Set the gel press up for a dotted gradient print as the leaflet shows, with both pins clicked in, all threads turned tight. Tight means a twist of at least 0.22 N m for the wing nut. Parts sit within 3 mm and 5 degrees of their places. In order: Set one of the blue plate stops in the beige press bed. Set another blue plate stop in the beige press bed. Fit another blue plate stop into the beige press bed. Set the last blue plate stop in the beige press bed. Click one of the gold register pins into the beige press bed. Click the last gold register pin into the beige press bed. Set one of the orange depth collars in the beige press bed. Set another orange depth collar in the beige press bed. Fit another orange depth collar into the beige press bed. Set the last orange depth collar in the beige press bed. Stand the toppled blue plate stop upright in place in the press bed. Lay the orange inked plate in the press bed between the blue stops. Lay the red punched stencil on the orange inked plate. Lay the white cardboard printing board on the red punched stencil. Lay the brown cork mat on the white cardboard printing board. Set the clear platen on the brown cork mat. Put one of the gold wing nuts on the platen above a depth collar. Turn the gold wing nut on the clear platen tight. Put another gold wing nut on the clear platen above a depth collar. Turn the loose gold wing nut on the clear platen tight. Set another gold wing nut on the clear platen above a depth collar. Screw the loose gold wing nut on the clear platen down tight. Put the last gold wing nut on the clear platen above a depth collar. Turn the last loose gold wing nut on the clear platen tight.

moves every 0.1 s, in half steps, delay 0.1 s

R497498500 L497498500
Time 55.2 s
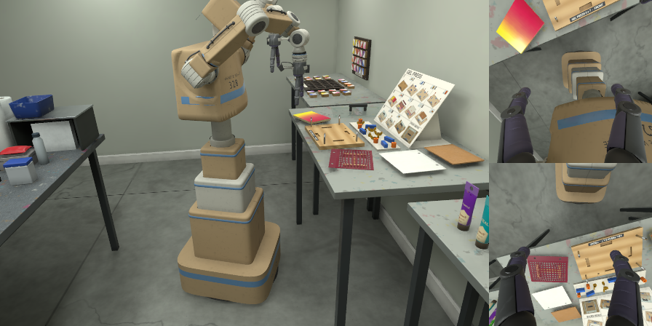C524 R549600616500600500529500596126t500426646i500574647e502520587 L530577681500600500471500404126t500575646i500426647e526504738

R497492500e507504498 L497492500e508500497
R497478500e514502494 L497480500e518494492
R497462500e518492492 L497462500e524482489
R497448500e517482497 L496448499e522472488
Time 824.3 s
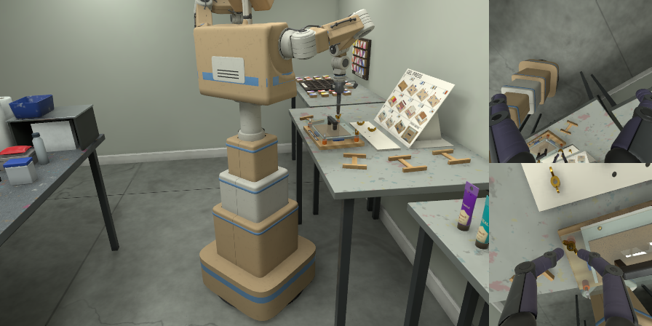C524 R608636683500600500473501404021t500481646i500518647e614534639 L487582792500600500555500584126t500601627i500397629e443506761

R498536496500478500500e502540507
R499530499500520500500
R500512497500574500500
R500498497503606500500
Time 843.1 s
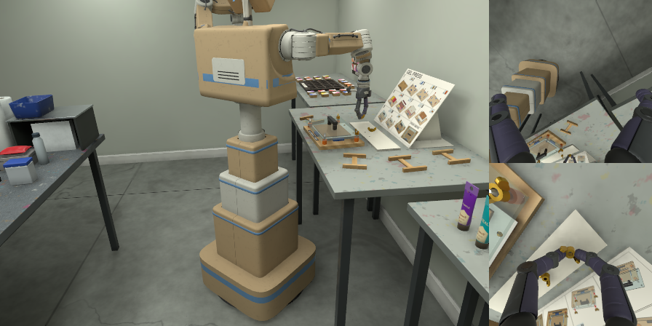C524 R637642684500600500571499570012t500485645i500513646e615550638 L487582792500600500555500584126t500601627i500397629e443507760

R474438495500468500500e504454490
R469462496500460500500
R469476496500460500500
R470488494499460501500
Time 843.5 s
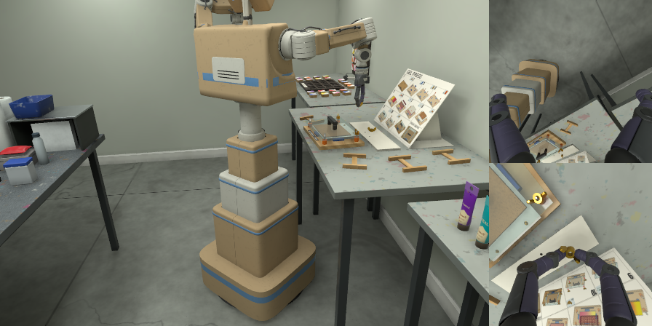C524 R633628684501600501556499583012t500485645i500513646e617540635 L487582792500600500555500584126t500601627i500397629e443506760

R472492495499460501500
R470494494500460500500
R469496496501460501500
R472496495500460503500
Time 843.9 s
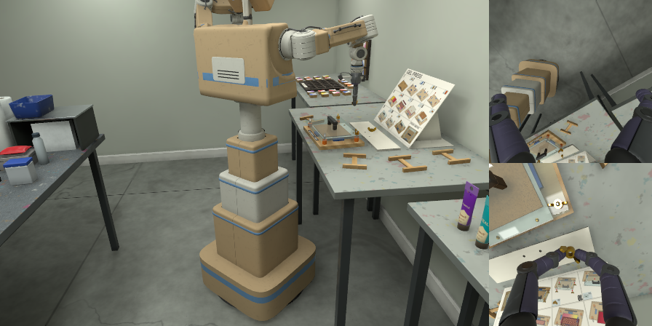C524 R627626683500600500530500595012t500485645i500513646e617538633 L487582792500600500555500584126t500601627i500397629e443506760

R472498495499460501500
R472498495500460500500e495488506
R469498496500460500500
R470496497500462500500
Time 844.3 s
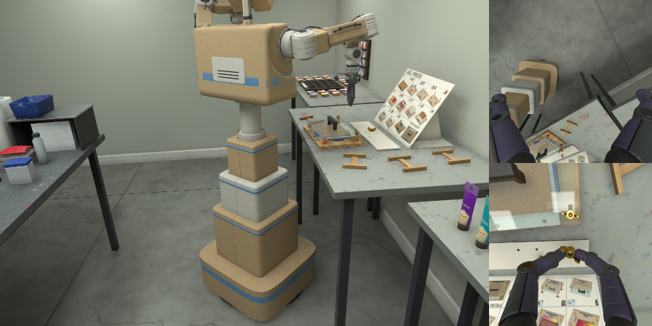C524 R621626683500600500502500600012t500485645i500513646e617536633 L487582792500600500555500584126t500601627i500397629e443506760

R470496497500462500500
R472498495501460501500
R472498495501458501500
R472498495500460500500
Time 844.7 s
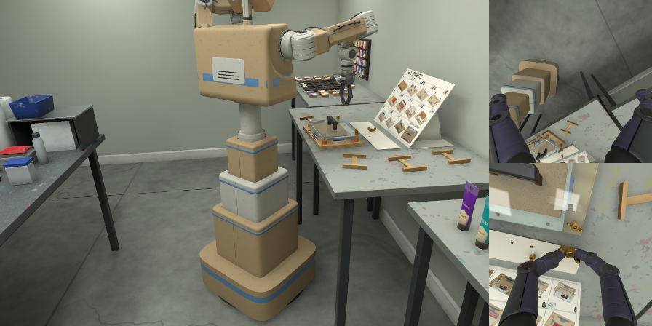C524 R615626683500600500474500597012t500485645i500513646e617534633 L487582792500600500555500584126t500601627i500397629e444506760

R472496495500460500500
R472496495500460500500
R472498495500460500500
R470498497500460500500
